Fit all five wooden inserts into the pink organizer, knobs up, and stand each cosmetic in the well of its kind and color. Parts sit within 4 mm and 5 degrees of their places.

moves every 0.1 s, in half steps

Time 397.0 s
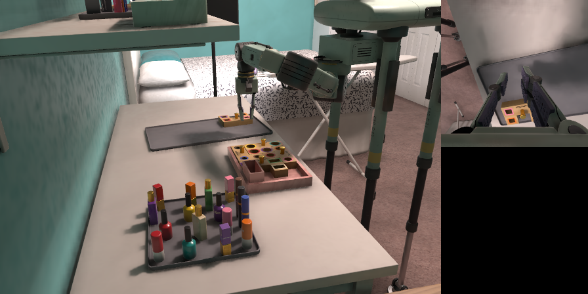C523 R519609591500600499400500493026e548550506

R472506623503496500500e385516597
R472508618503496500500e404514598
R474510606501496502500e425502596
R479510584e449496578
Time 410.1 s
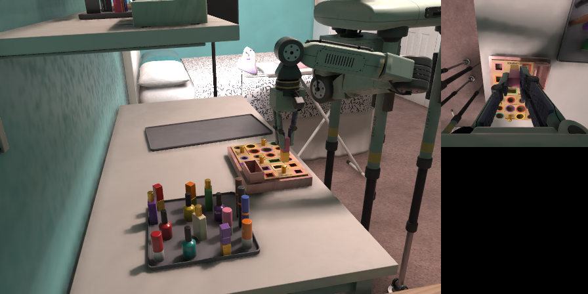C523 R544594484499600499403499478019e629554495

R569538530503510498500e569530520
R544550521503506498500e545530513
R529550515e532528508
R515530509
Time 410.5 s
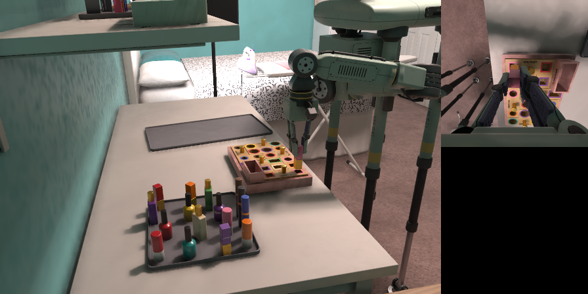C523 R553604489500600500402500481019e640560499

hold
hold
hold
R500502500
R500504497
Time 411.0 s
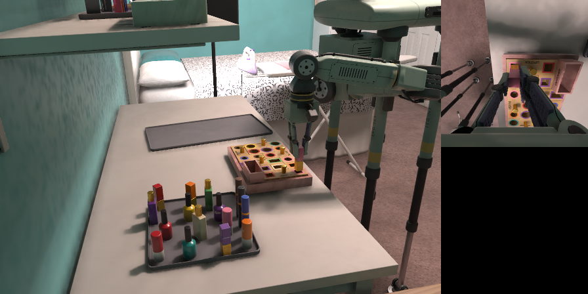C523 R553605489500600500402500481019e640561499

R500508497501500502500
R500510500
R500512500
R500510500
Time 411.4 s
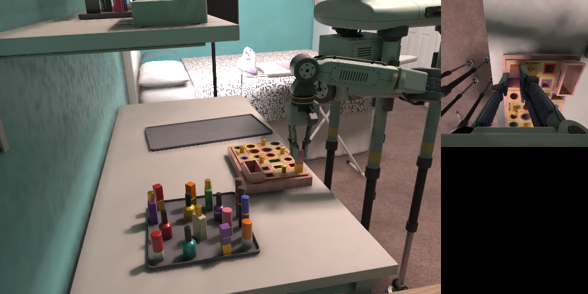C523 R553607488500600501402500481019e641563499

R500512500
R500512500
R500512500
R500512500
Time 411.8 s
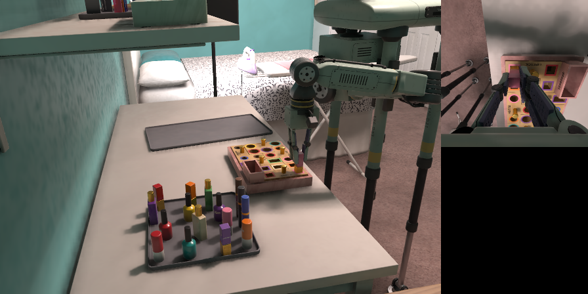C523 R553609488500600501402500481019e641564498

R500512500
R500510500
R500510500
hold
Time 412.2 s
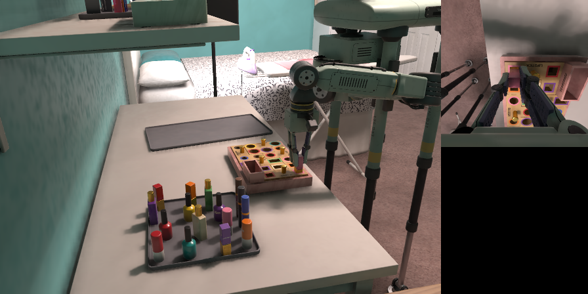C523 R553611488500600501402500481019e641566498

R500500500
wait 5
R500500500500500500510
R500500500500500500508
hold
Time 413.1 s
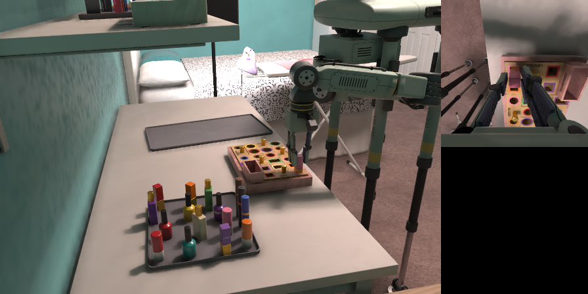C523 R553611488500600501402500481027e641566498

hold
hold
hold
R500472500500498500506e494470505
R497446502499498498500e494436512
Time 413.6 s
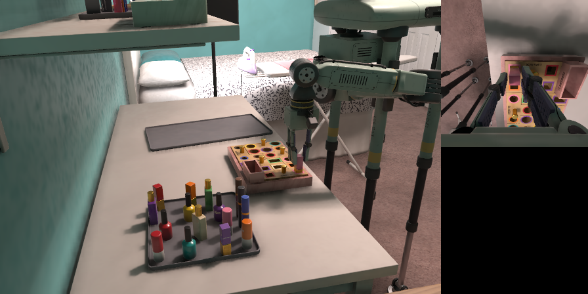C523 R553607488500600500402500480027e641564499

R483440511e481434508
R462454522e464454495
R430476537500496500500e434468480
R405492551500490500500e409484467
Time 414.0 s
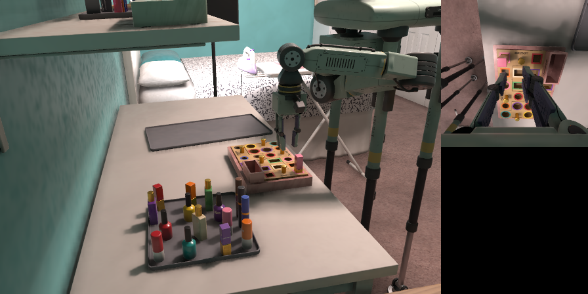C523 R542599494501600500402501478033e633553498

R388500561501488502500e389488465
R382502564501486502500e381482474
R382502564500484500500e378474486
R381500565500484500500e375476496
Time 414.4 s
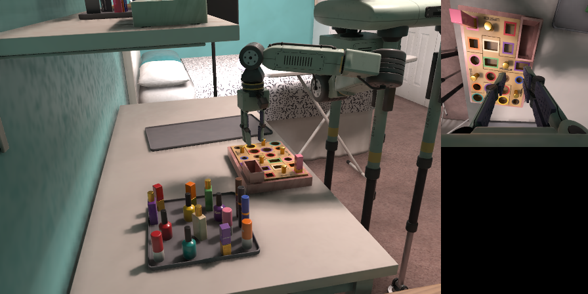C523 R517600507501600500405501468033e609549492

R381500565501484502500e372492498
R382500564500482503500e372500505
R381502565500480503500e372496518
R381500565500482503500e373510525
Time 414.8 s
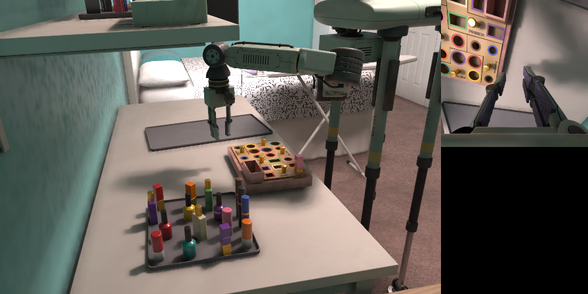C523 R493600520501600500410501456033e581547493

R381500565500482503500e372524531
R379502566501482502500
R381502565498482501500
R381502565498482501500
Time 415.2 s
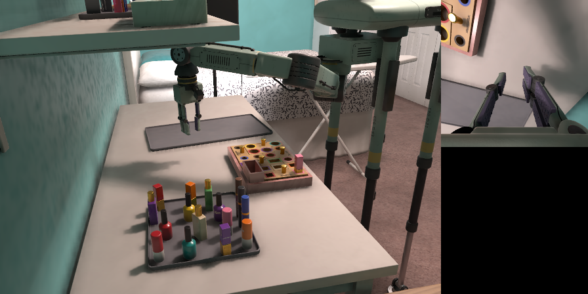C523 R467600534501600500416501445033e554550502

R381502562500484503500e392504579
R379504563500484503500e393506591
R383502561500486503500e400512600
R393506558500490503500e411518604
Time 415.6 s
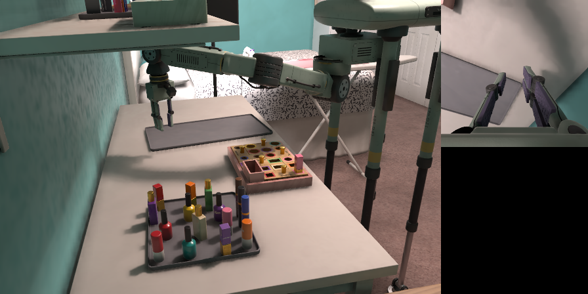C523 R443600547501600501423502436033e531552521

R413510545498492504500
R439514529
R469510512
R488504501
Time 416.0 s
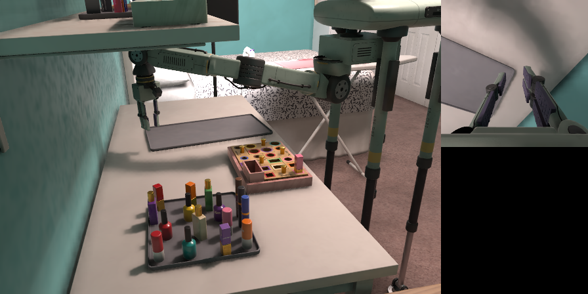C523 R432602553501600500425501434033e519556537

hold
R500500497
R499500498500500500500
hold
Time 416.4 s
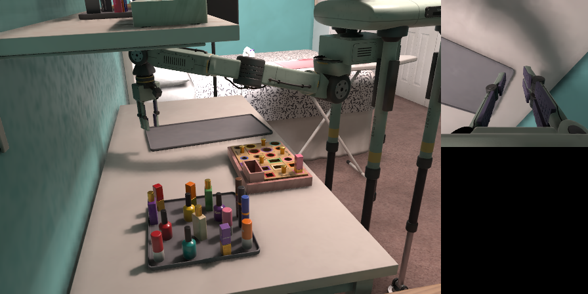C523 R432602553500600500425500434033e519556537

B500501500
B501504502
R502500499 B503509504
B505514506
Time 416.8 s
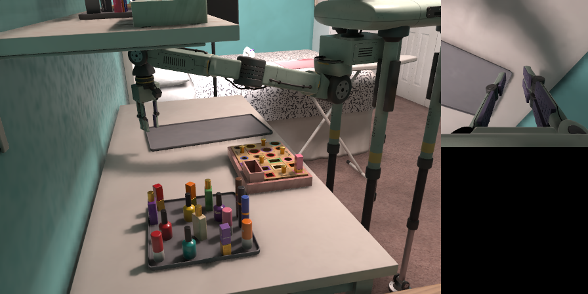C523 R432602549500600500425500434033e520556534

B506519507
B507523509
R500500500 B508528511
B509531513
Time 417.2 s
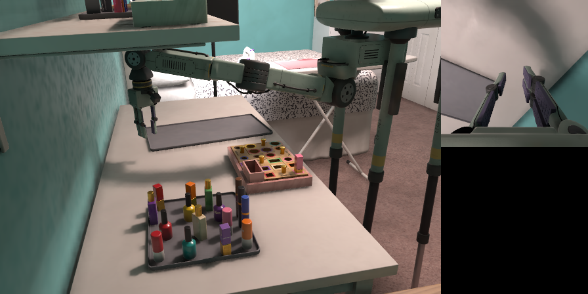C523 R433602532500600500427500432033e521556521

B510534514
B511537515
B512541517
B513543518
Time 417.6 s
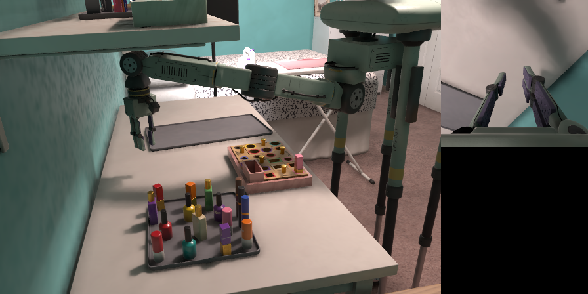C523 R436602505500600500430500428033e524556500

B513544518
B513544518
B513545518
B513545518
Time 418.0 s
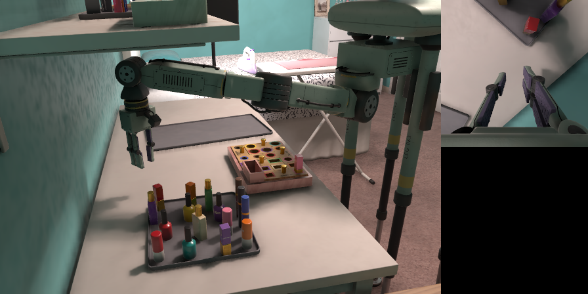C523 R441602474500600500434500425033e529556473

B513546518
B512543518
B512542518
B512539516
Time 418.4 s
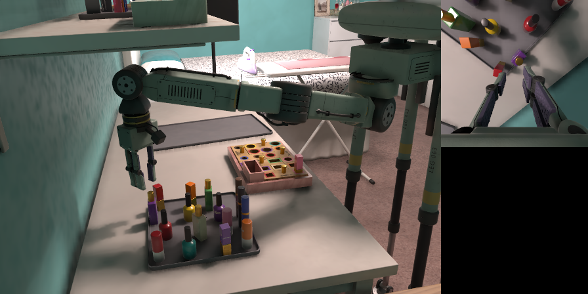C523 R448602445500600500438500421033e536556448

B512538515
B510534514
B508530512
B508527511
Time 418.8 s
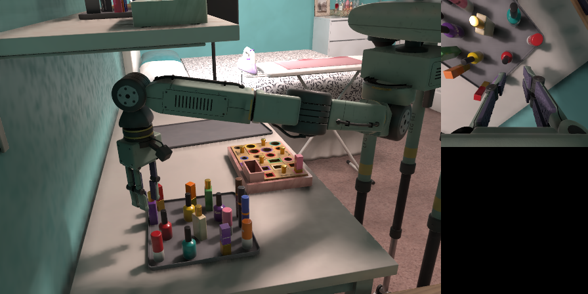C523 R454602422500600500441500419033e542556428

B507523509
B506517507
B504512505
B502508504
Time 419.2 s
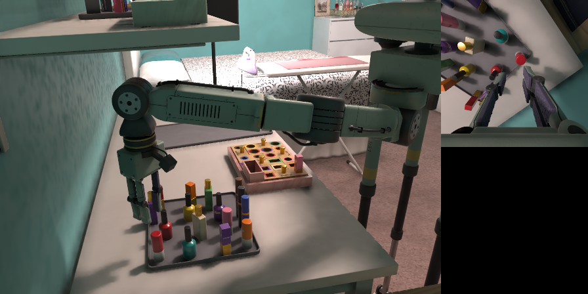C523 R457602411500600501443500418033e545556418

hold
hold
hold
hold
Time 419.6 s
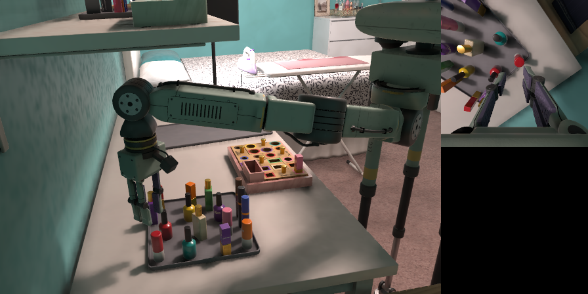C523 R457602411500600500443500418033e546556416

hold
R506506488500498500500
R511512479500496500500
R512516476
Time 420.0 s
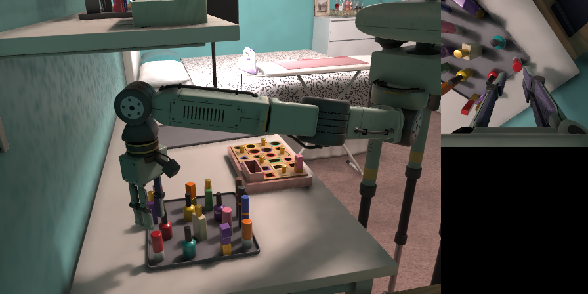C523 R459603408500600500444500417033e547557415

R509516483
R507516489
R504518492
R502528496
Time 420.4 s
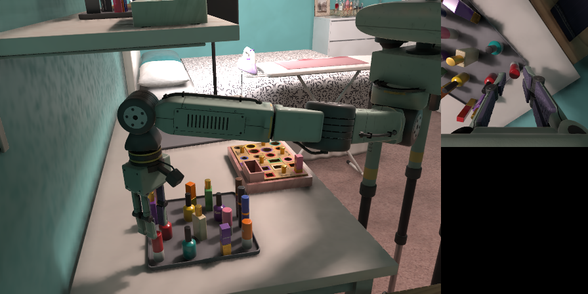C523 R460607405500600500444500417033e549558412

R500538500
R500540500
R500532500
R500518500
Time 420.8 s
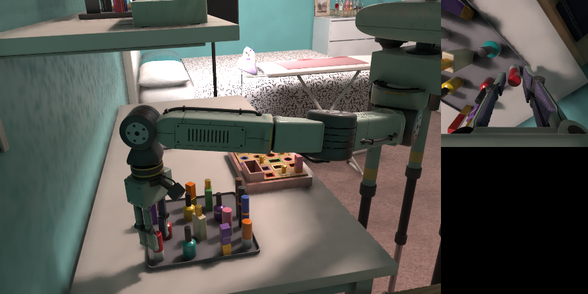C523 R460615405500600500444500417033e550562410

hold
hold
R500500500
hold
hold
hold
R501500502
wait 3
R500500500500500500481
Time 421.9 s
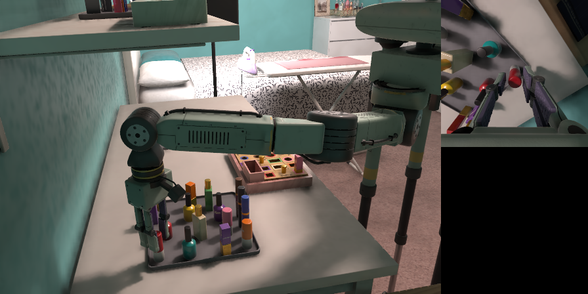C523 R460615405500600500444500417033e550563410

hold
hold
hold
hold
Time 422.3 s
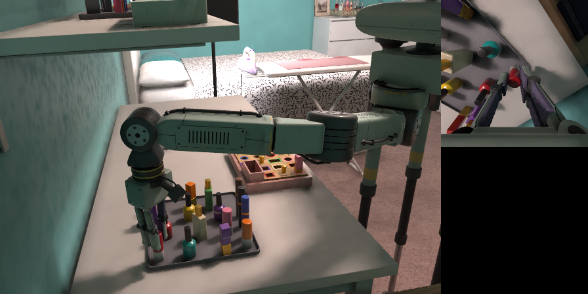C523 R460615405500600500444500417022e550563410

hold
hold
R500500500500500500490
hold
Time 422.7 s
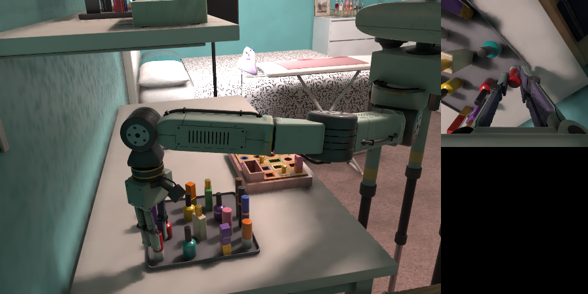C523 R460615405500600500444500417022e550563410

hold
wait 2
R501474502e502478506
R506450508
R518438527498500501500
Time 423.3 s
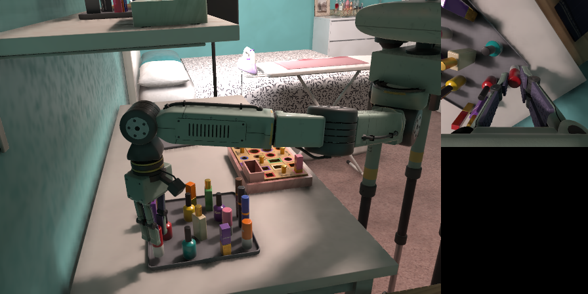C523 R460610406500600500444500417022e550559411

R532444548
R547446570
R559448589e542456482
R566454598e542456485
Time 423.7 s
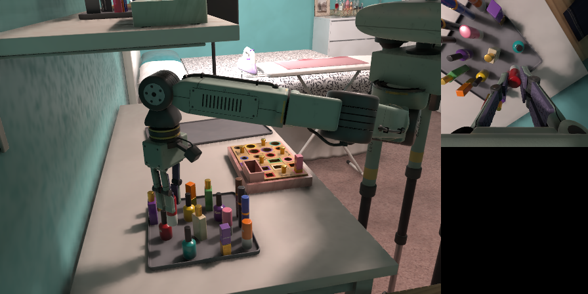C523 R469599420499600499444498417022e558551407

R568462601e537462489
R568468601e529470492
R571474604e517492492
R571480604e509502493
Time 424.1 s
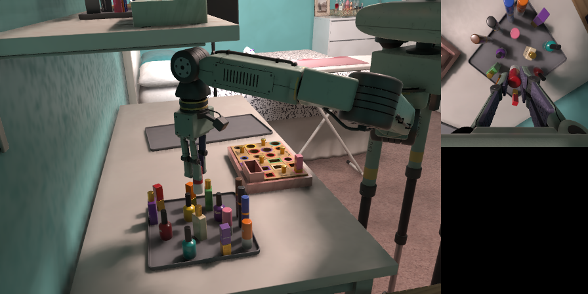C523 R483592441499600499444498417022e565545405

R571488604e504496499
R572496606e502486506
R572506609e486508505
R571512607e478516507
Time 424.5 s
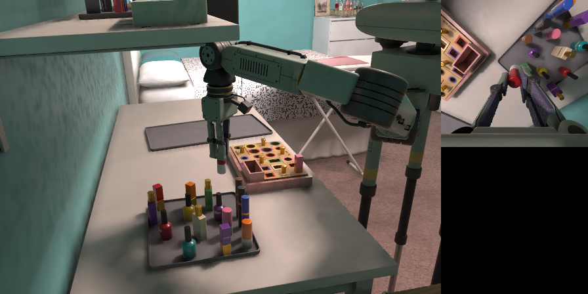C523 R498591463499600499444498417022e566544405

R571512607e474506515
R573510608e474490525
R573510608e456512529
R571512607
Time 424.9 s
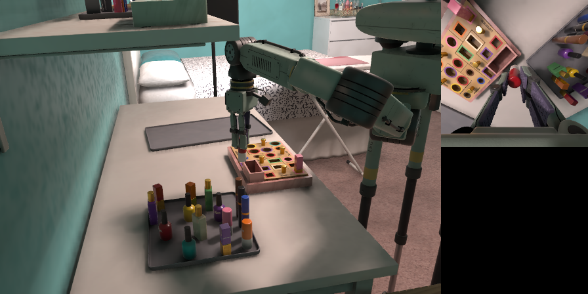C523 R512593485499600499444498417022e559545409

R571512607
R569510606e440512554
R570514603
R561530592
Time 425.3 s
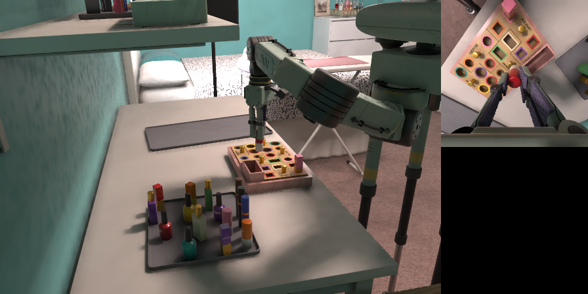C523 R526596507499600499444499417022e548546420

R553544578e444528559
R540546558e450542544
R525540539
R512520519502500499500
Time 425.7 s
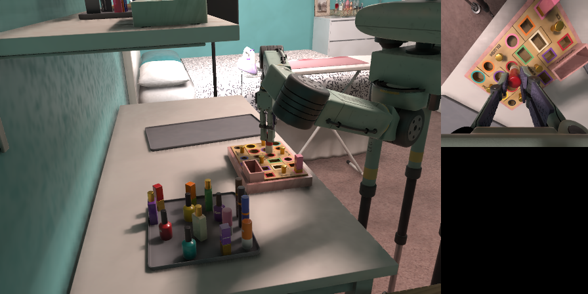C523 R535604519499600499444499417022e538551430

R505508506
hold
hold
hold
R502500499
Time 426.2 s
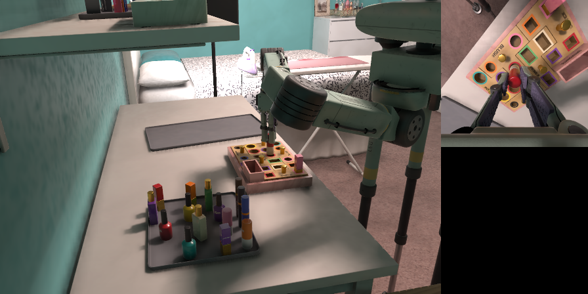C523 R535605520500600500444500417022e538551430

R502504499
R502508499
R500510500
R499512498
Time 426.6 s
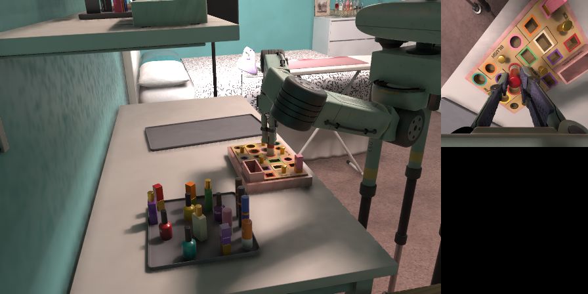C523 R536607520500600500444500417022e538552430

R500512500
R500512500
R500512500
R500512500
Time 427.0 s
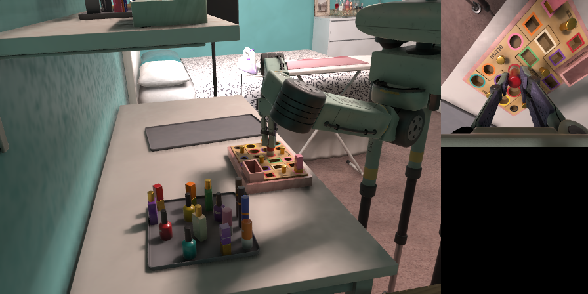C523 R536609520500600500444500417022e537553430

R500510500
R500512500
R500512500
hold
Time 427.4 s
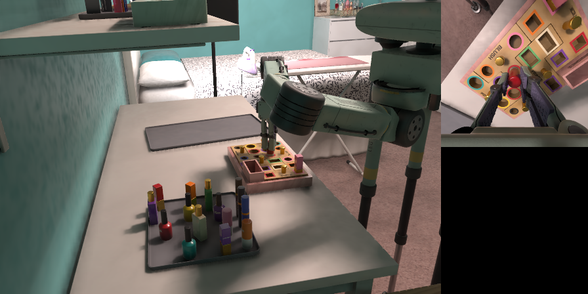C523 R536612520500600500444500417022e537554430

hold
R500500500
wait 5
R500500500500500500510
R500500500500500500509
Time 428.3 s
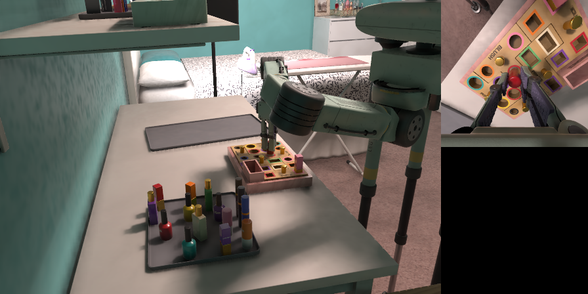C523 R536612520500600500444500417025e537554430

hold
hold
hold
hold
R500474500
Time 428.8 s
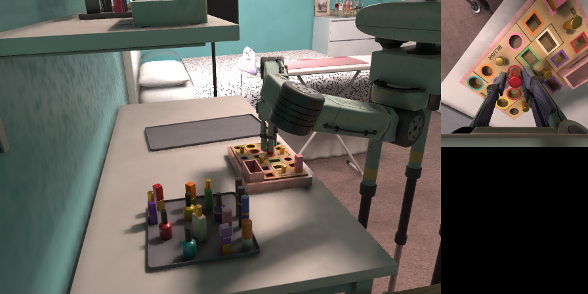C523 R536612520500600500444500417031e537554430

R500446500
R496432495
R489438486502500499500
R472460464502496499500
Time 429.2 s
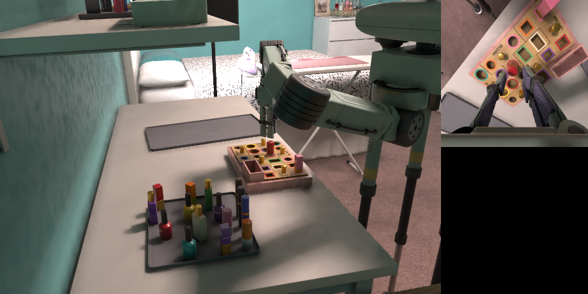C523 R534598518500600501444500417031e539551429

R453484440500492500500e529506452
R436500421500488500500e536516439
R426506408500486500500e541520438
R424508402500484500500
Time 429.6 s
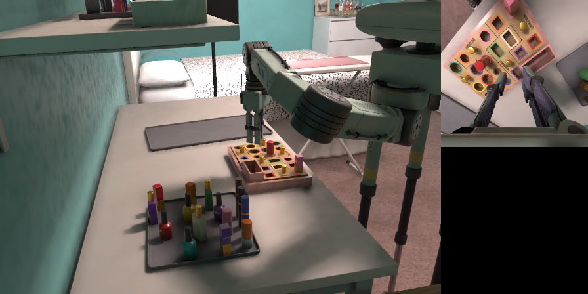C523 R520598500500600501452501412031e546554417

R423506400498482501500
R421506402498480501500
R420506400498480501500e531514465
R419508399498480501500e538488471
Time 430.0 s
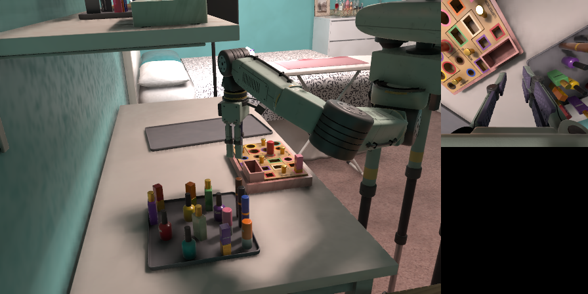C523 R505600479501600501465501406031e554559407

R421508402498482501500e534474481
R424508402498484501500e522490486
R429510411498488501500e508506491
R442512429498492501500e502508496
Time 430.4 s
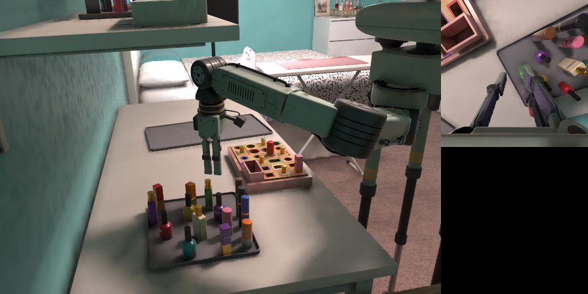C523 R490602460501600501475501403031e559557404

R460512452498494501500
R480506478
R492502493
hold
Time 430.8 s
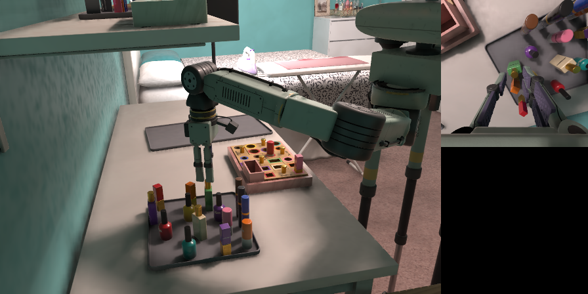C523 R486603455501600501476501403031e558558404

hold
R501518502
R500534500
R500538500
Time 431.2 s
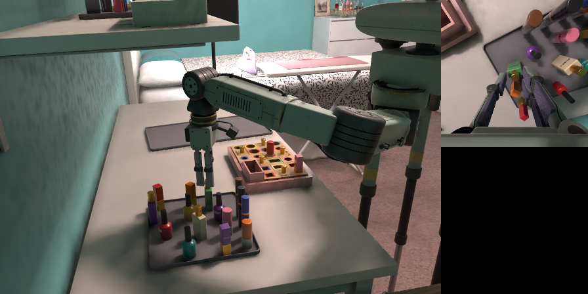C523 R486607455500600500476500403031e558560403

R500530500
R501518502
R500506500
hold
hold
